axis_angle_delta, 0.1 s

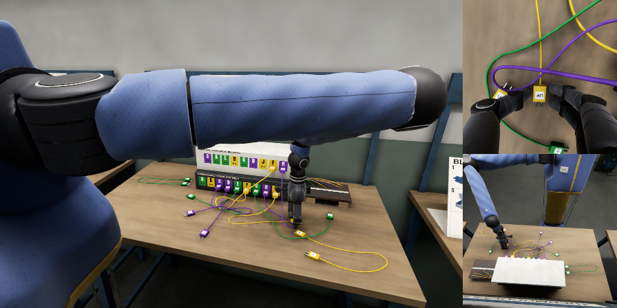R 677 -553 24, 4 -3 -100, 99 17 3, 33, tips 0 -29 177, 15 28 178, -15 27 178. Base. Camera -222 -562 667, 88 27 -38, 29 -96 -2

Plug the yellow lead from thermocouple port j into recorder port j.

position: 0.0 0.0 -0.2; gripper: 2.5; thumb: 0.0 0.5 0.0; index: 0.0 -0.6 0.0; middle: 0.0 -0.5 0.0
base: 0.0 0.0 0.0
